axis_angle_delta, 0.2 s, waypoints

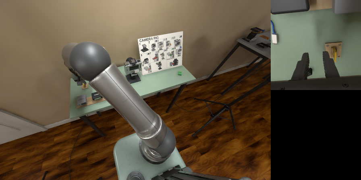R 584 286 99, 24 -1 -97, 1 100 -1, 26. Base. Camera 1 125 665, 56 -21 -81, -35 -94 0

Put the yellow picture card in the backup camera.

position: 1.4 3.7 -1.1; rotation: 0.09 0.95 0.29 1.3
base: 0.0 0.0 0.0
